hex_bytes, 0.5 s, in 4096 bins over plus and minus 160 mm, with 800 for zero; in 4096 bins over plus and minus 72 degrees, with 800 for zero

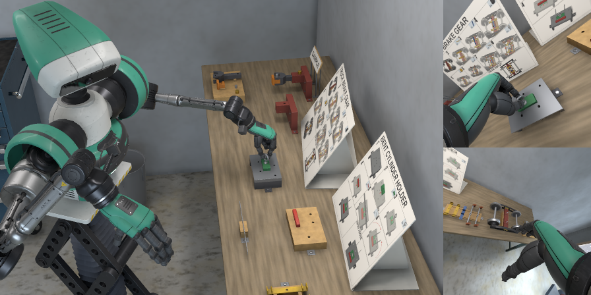R -205 937 1005, 0 100 0, 94 0 -34, 96, tips 15 -12 123, 21 106 124, 4 106 125, -13 107 122, -28 104 102. L 93 1336 1875, 0 100 0, -100 0 -9, 0, tips 16 -39 125, 16 -57 127, 6 -44 74, -10 -40 66, -22 -39 59. Base. Camera 1425, -3 57 82, 100 4 0

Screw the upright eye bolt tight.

8008008008008008000008008008008008008008008008008008008008008008008068138067FC7F2DA3FFF80C77C7B981F88A7B58017FF7C48018007C480A8007D9800800800
